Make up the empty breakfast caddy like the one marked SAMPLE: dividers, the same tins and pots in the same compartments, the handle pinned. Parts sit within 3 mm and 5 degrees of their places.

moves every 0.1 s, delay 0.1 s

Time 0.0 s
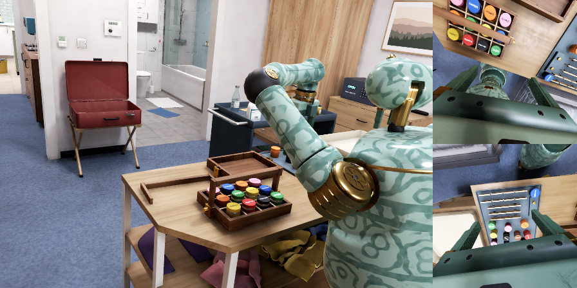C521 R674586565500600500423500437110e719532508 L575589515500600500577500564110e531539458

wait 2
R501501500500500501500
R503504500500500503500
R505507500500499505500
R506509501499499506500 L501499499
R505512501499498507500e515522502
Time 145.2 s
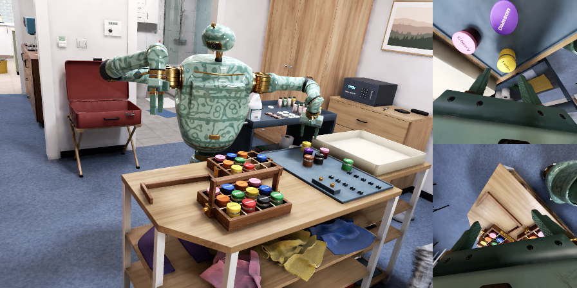C521 R449593560506598481508518598110e390564609 L634636665512595527409500541060e636575721

L500523501
L500520500
L500513500
L500507500499500500476
hold
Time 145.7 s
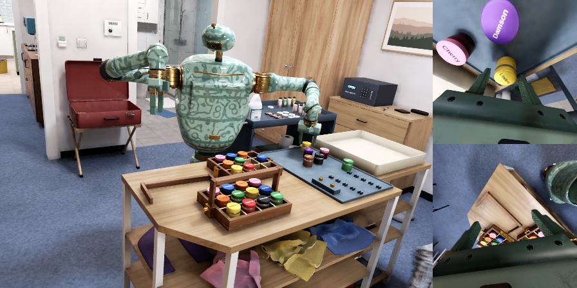C521 R449593560506598481508518598110e390564609 L634646665513595527409500541060e637575719

hold
L500500501
L499499501
L499489501499500500500
L500477499497500500500
L499464496494500501500
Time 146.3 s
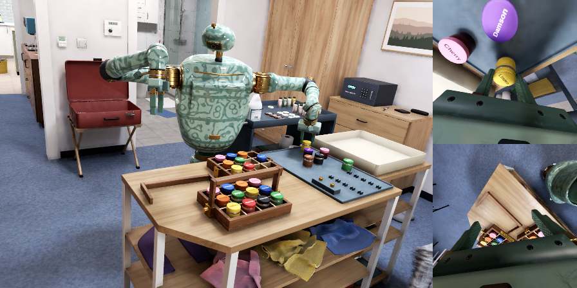C521 R449593560505598481508518598110e390564609 L634643665513596525409501541045e636575721

L495456490491498501500e495500511
L487459474488490500500
L479469457486482501500
L473481447485476502500
L470491443485474502500
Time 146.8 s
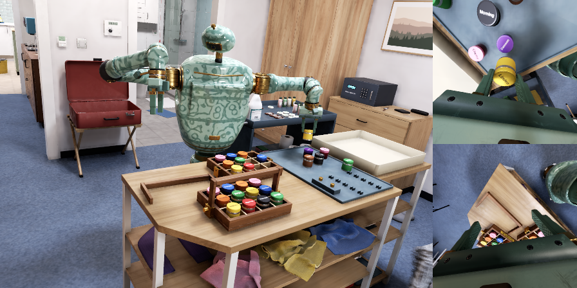C521 R449593560505598481508518598110e390564609 L628624652510599507403508523045e637574720

L467496443486473502500
L464497445487472502500e508498447
L460498448490470503500e503496443
L456498452492470505500e498495441
L452500456494470506500
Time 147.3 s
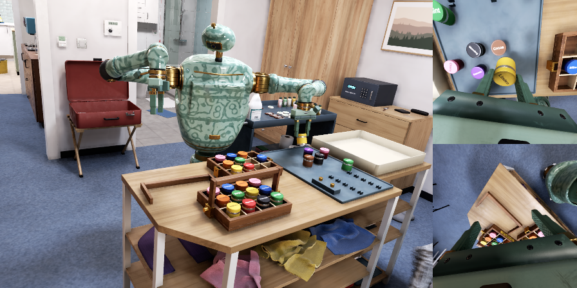C521 R449593560505598481508518598110e390564609 L611622622508599491405505470045e642573692

L449500460496469506500
L446501465498470508500
L444502469500471509500
L441503474503471510500
L438505478506472512500
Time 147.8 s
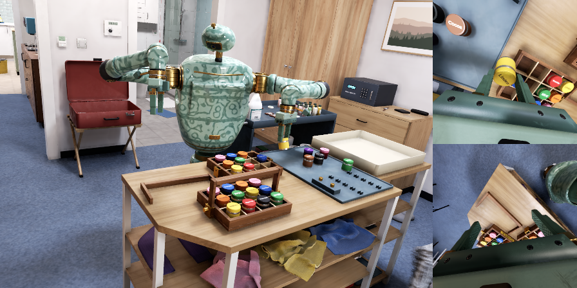C521 R449593560505598481508518598110e390564609 L584623602501600491436493424045e636571660

L437507481508473513500
L440511484509474514500
L451519489509480513500
L465525493509487512500
L481524497506493509500
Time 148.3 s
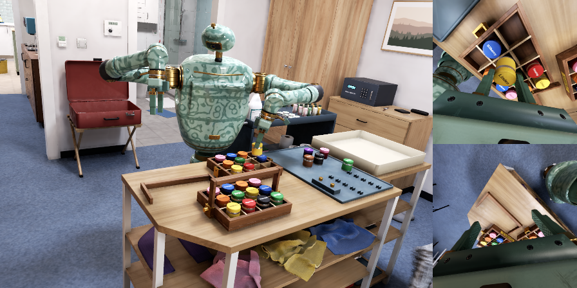C521 R449593560505598481508518598110e390564609 L555629592479598502475497403045e622572639

L493519500504498506500
L498510501
hold
L500500500
hold
hold
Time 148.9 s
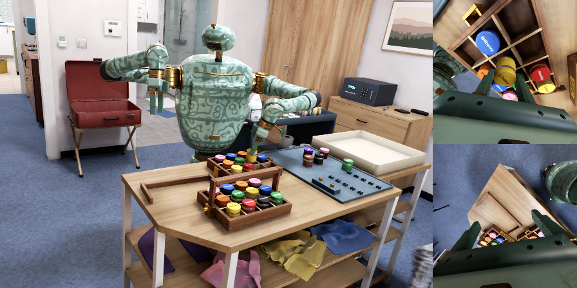C521 R449593560506598481508518598110e390564609 L552636591472596506478500402045e620578637

hold
L500509501500499501500
L500518501
L501519501500500501500
L500515501
L500510501500500501500
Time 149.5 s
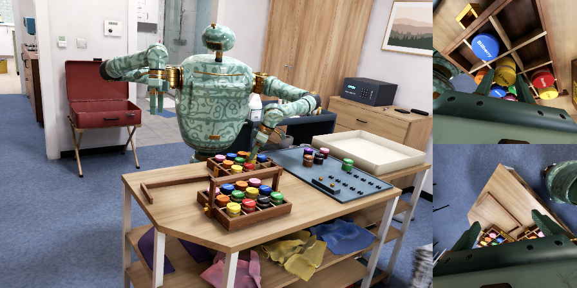C521 R449593560506598481508518598110e390564609 L552642591471595506479500402045e620582637

L500506501501500501510
L500502500500500500507
hold
hold
hold
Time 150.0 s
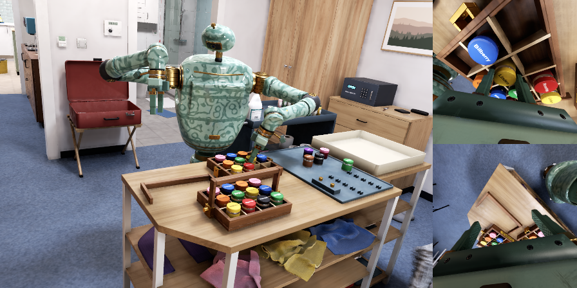C521 R449593560506598481508518598110e390564609 L552645592470595507479500402051e620584637

hold
L501497501
L501488501
L505479502500501500500
L520476508500506499500
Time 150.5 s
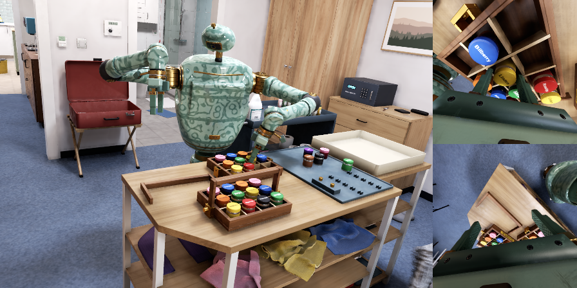C521 R449593560506598481508518598110e390564609 L552643592470595507479500402052e620583638

L538479514499511498500
L552485519499514498500
L559491521499516497508
L561495523499517497500
L562497523499517497500
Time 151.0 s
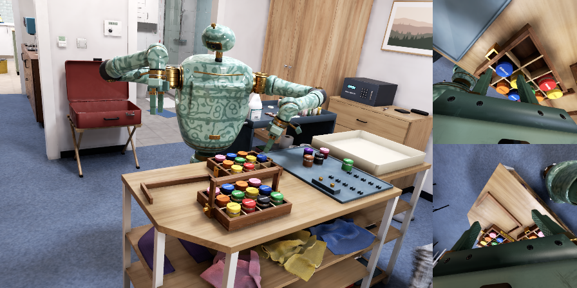C521 R449593560506598481508518598110e390564609 L573634600475596510460499408060e631577651

L562499523499517497500
L563500523499517497500
L562501522499517497500
L562503522498518497500
L562505522498518497500
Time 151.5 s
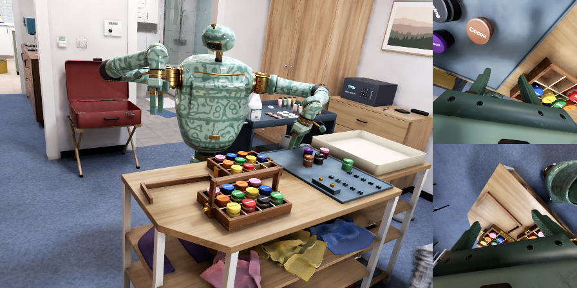C521 R449593560506598481508518598110e390564609 L605633613483598514434499425060e640576673

L560506522498516497500
L554506520498515498500
L546505517499513498500
L533504512499509498500
L522503508499506498500
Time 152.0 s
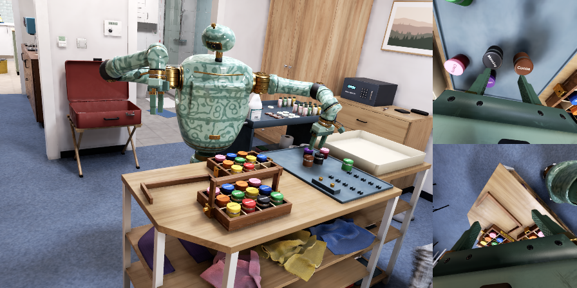C521 R449593560506598481508518598110e390564609 L634636624490599513415499447060e642577689

L511501504
hold
hold
hold
hold
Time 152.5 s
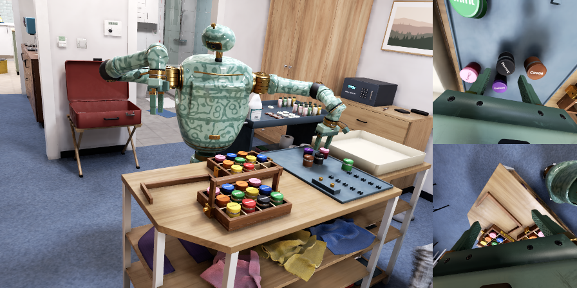C521 R449593560506598481508518598110e390564609 L640637627493599513413500452060e642577691

L500510499
L501519498500501500500
L501521499
L500518500
L500512501
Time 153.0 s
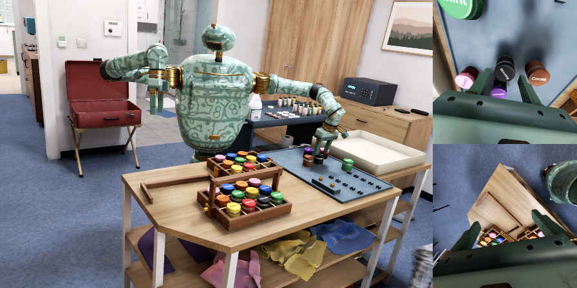C521 R449593560506598481508518598110e390564609 L640643626493599513412500452060e642578690

L500506500500500500476
hold
hold
hold
L500498501
L500489501
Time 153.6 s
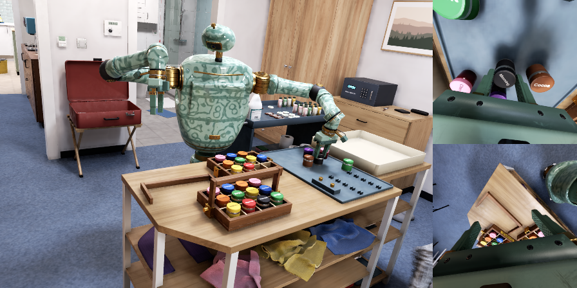C521 R449593560506598481508518598110e390564609 L640647626493599513412500452045e642579689

L500478500
L499465499
L495457497500498500500
L481458490500494500500
L465466482501490500500
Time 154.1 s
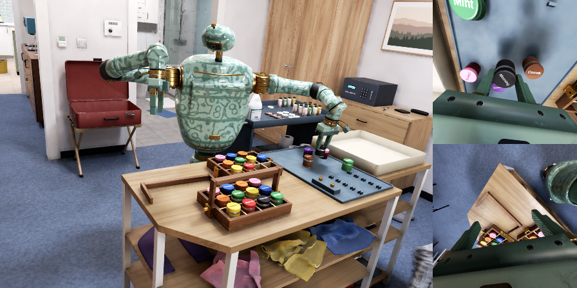C521 R449593560505598481508518598110e390564609 L639633625493599513413500451045e642576690

L454477475501487500500
L449488472500485501500
L447494472500484501500
L447496472500484500500
L447498472499484500500
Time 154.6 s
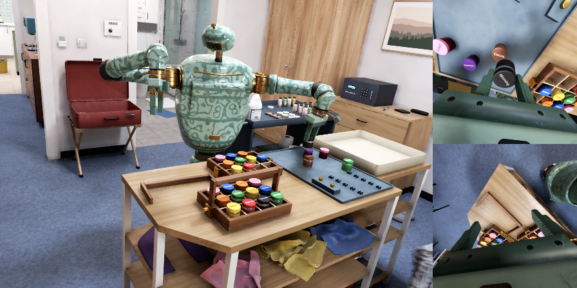C521 R449593560505598481508518598110e390564609 L616622611490599512427500432045e640574674

L447499472499484501500
L447500472499483501500
L448501471499483500500
L447503471499484500500
L447504471499484501500
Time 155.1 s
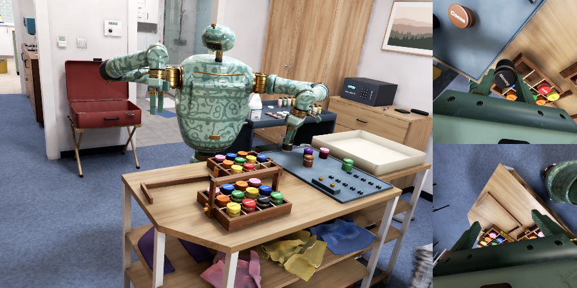C521 R449593560505598481508518598110e390564609 L588622595487599508451501413045e632572653

L448507472499484501500
L451512474499485500500
L463520480499489500500
L476526487499493501500
L489525494499496501500
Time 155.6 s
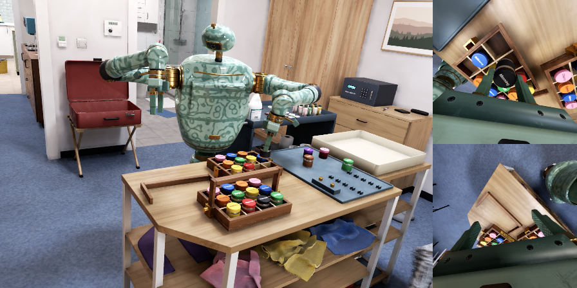C521 R449593560505598481508518598110e390564609 L563628580486599504475501403045e616572633

L497518498
L501509500
L501503501
hold
hold
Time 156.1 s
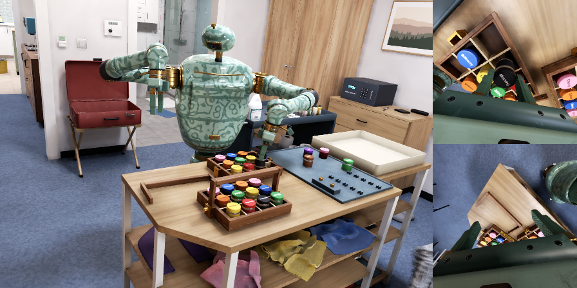C521 R449593560506598481508518598110e390564609 L560636578485599503479500402045e615577632

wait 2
L500509500
L500518501
L500520501
L501517500
L500511501
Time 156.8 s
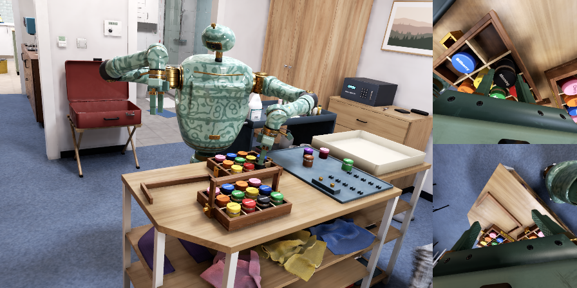C521 R449593560506598481508518598110e390564609 L560642578485599503479500402045e614581632

L500506501499500500510
L500502501499500500508
hold
hold
L500498500
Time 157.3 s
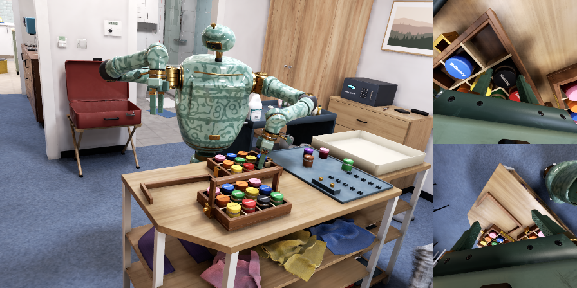C521 R449593560506598481508518598110e390564609 L561645578485599502479499402053e614583632

L501488501
L505478504500503500500
L519476513500513500500
L533480524501523500500
L544487532501530500500
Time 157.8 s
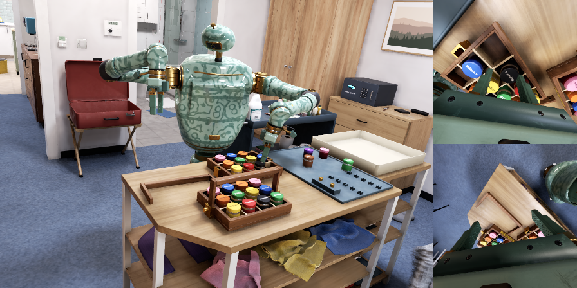C521 R449593560506598481508518598110e390564609 L566637582486599504466499406053e618579635

L548493535501534500500
L550495536500535500500
L550496536501535500507
L550497537501535499500
L551498536501535499500
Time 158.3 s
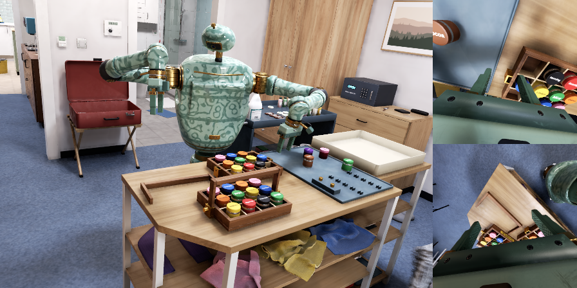C521 R449593560506598481508518598110e390564609 L591633602491599511418499443060e633578654

L551499536501535500500
L551500536501535500500
L550501536501535499500
L550502535501535499500
L551503535501535499500
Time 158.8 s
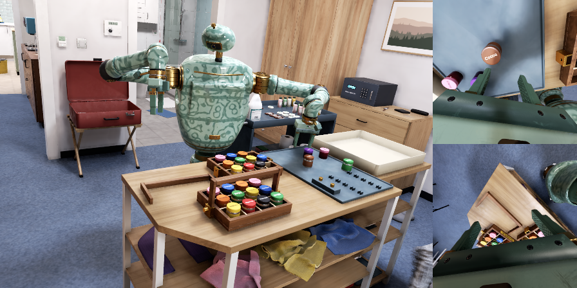C521 R449593560506598481508518598110e390564609 L617633621500599515400499504060e641578679

L551504535500535500500
L550505535500535500500
L550506534500534499500
L545506531500531499500
L539505527500527499500
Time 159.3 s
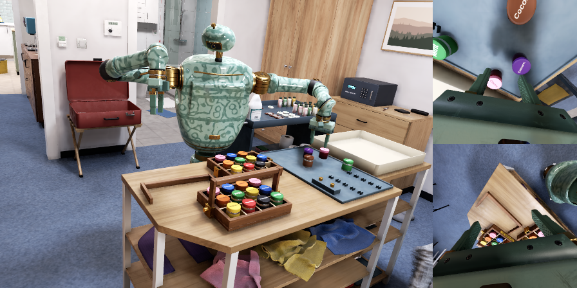C521 R449593560506598481508518598110e390564609 L643636641509599511422500563060e641575704

L528503520501520500500
L518502513501514500500
L509501506
L503500502500502499500
L500499500
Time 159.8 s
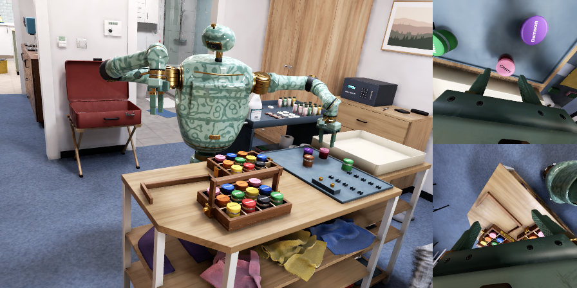C521 R449593560506598481508518598110e390564609 L654638649512599509442499582060e639572714

hold
hold
hold
L499510500499501500500
L499519500
L499521501500501501500
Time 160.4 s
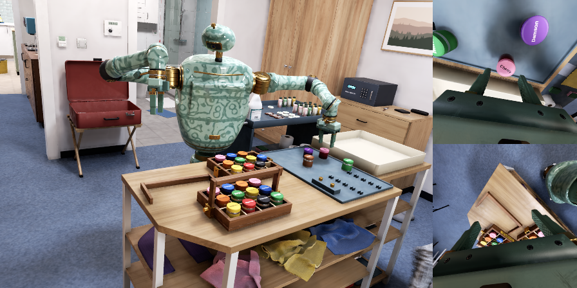C521 R449593560506598481508518598110e390564609 L654639649513599509443500582060e639572714

L499518500
L499512500
L500506500499500500476
hold
L500500501
